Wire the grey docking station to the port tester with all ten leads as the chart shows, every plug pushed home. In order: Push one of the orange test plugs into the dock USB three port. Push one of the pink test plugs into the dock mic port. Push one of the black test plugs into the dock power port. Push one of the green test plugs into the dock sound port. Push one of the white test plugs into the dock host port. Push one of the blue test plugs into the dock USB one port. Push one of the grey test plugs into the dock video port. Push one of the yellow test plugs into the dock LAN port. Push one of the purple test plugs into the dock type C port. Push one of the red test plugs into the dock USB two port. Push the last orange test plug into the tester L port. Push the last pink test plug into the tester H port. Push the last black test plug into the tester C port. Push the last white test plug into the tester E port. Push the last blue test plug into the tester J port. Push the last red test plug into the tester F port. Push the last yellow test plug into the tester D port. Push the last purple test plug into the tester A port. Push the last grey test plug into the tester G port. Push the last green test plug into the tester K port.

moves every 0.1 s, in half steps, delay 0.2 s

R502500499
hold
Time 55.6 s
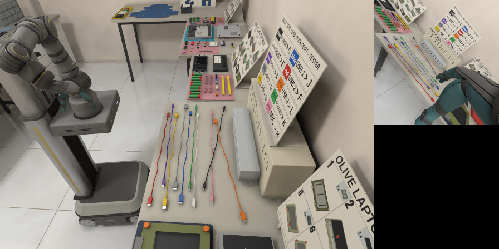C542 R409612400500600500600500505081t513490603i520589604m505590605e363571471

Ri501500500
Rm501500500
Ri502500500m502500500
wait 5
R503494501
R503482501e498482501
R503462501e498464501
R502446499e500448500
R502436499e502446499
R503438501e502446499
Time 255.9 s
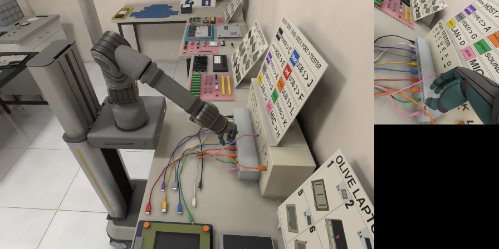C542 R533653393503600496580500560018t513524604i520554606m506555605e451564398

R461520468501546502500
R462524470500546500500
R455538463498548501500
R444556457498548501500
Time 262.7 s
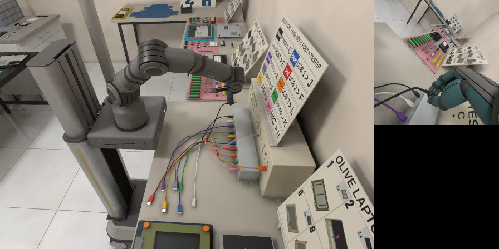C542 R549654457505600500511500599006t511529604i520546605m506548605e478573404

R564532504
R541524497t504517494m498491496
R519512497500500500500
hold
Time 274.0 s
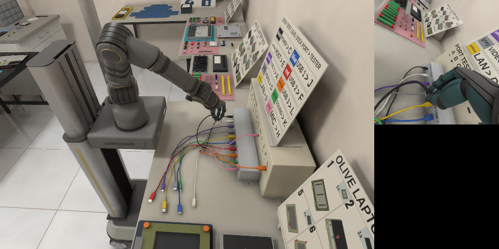C542 R530658432503600497574499567006t517530604i520548606m504548605e453561404

R464514402500546500500
R464514399500546500500
R464514402500546500500
R465514401498546501500
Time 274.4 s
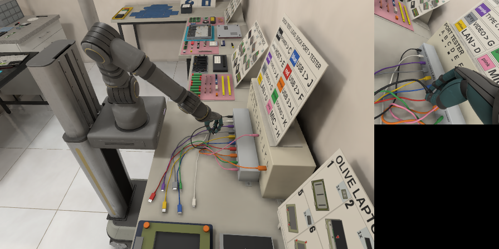C542 R523661415502600496589500545005t518530604i520548606m504547605e445560402

R465514401498546501500
R465514401498546501500
R465514401498544501500
R465514404498544501500t501515494i499491497
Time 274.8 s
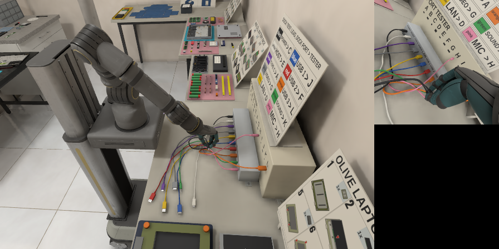C542 R516664395501600496599500516005t518530604i520548606m504547605e437561401

R470516417498546501500
R476520432499544498500
R483532447499530498500
R486548456500516500500
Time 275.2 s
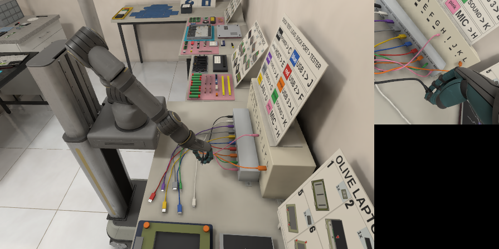C542 R511666382499600495600500492005t520530604i521549606m504547605e435561400

R489562469
R495570482
R498574494498500501500
R502576499e494570435
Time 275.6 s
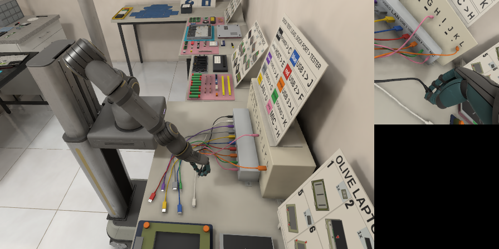C542 R509674374499600496598500482005t520530604i521549606m504547605e434566392

R500572500e493572441
R500564500e493566452
R500542500e498544471
R501522502e500522486
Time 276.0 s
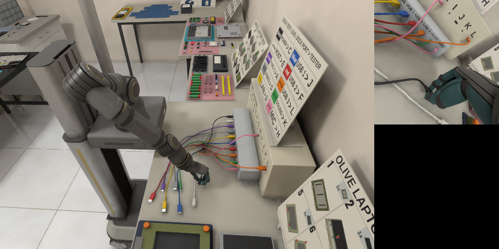C542 R508688374499600495598500482005t520530604i521549606m504547605e433581379

hold
hold
hold
Rt500511496i498493497m500496498
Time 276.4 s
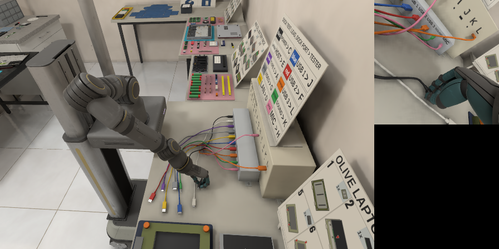C542 R509691374499600495598500482005t520530604i521549606m504547605e433583378

Rt500504499i499497499m500499499
Rt500499500i500501500m500501500
Rt500499500i500502500
Rt500499500i500503500m500502500
Rt500499500i500503500m500503500
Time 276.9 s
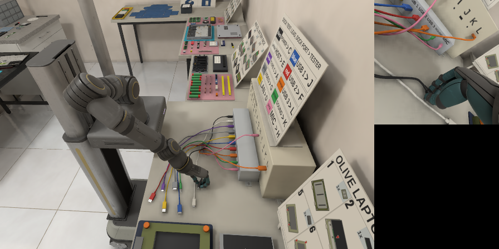C542 R508691374499600495598500482008t520528604i521549606m504548605e433583378

Rt499495500i500508500m500507500
Rt495493500i500510500m500507500
Rt494494500i500510500m501505500
Rt494496500i499507500
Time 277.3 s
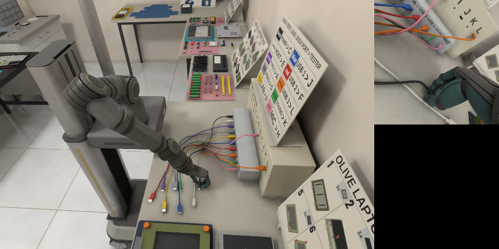C542 R508691374499600495598500482015t520525604i521553605m504553605e433583377

hold
Rt498501500i499502500
Rt499503500i500502500m500499500
Rt500509499i500497500m500497499
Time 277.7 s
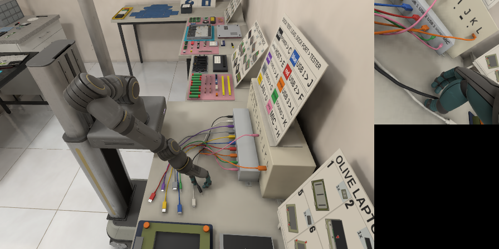C542 R508691374499600495598500482025t513520604i520560605m505556605e433583377

Rt501513497i500494499m500494498
Rt501514496i499492499m500494498
Rt500495501i500498500m500503501
Rt499490502
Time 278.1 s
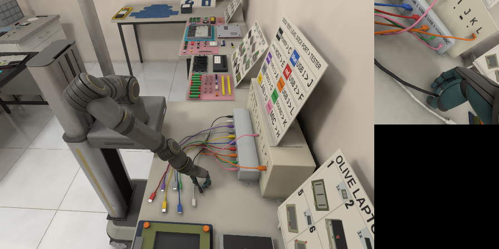C542 R508691374499600495598500482012t513530603i520557605m505552604e433583378

R503500501
hold
Rm500501500
R502500499
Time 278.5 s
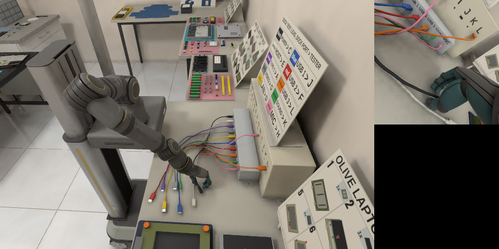C542 R509691374499600495598500482020t512523604i520556605m505556605e433583377

hold
Ri501501501
hold
R503488501
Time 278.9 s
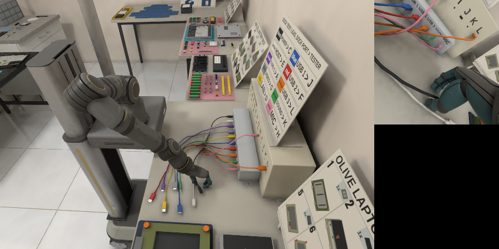C542 R509691374499600495598500482021t512522604i520556605m505556605e434583377

R503466501
R501446502
R500436500
R501448502
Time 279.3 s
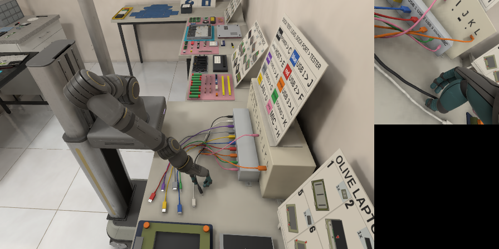C542 R509688374499600495598500482021t512522604i521557606m505556605e434581379

hold
hold
R500498500
hold
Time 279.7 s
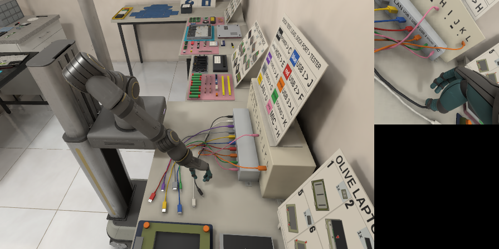C542 R509680374499600495598500482021t512522604i521557606m505556605e434573386

hold
hold
hold
hold
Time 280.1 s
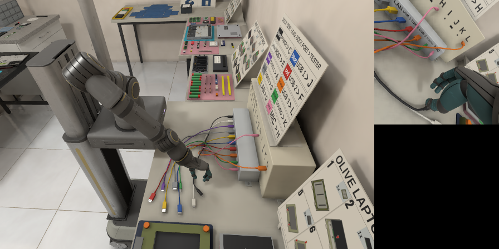C542 R509680374499600495598500482021t512522604i521557606m505556605e434572386

R501500494500486500500t500501500i499497499m500499500
R501500490500472500500t501506499i499495499m500497499
R500500486500460500500t500501500i499498500m500499500
R499500484500458500500t501506499i500497499m500497499
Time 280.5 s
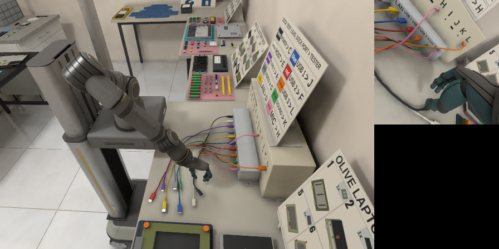C542 R509680374499600495599500486020t512523604i520555605m505556605e434572386

R498500485500458500500t500499501i500501501m500500501
R498500485500458500500
R498500485500458500500
R498500485500458500500i500501500
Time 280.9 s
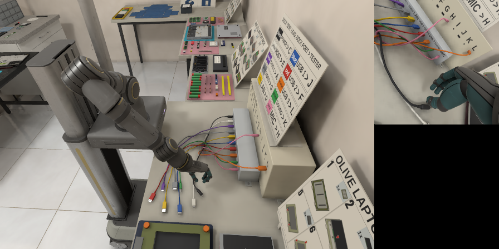C542 R508680371501600495599500511015t513526604i520553605m505554605e433574384

R499500487500458500500t500499500
R499500487500458500500
R500500486500458500500
R500500486500460500500
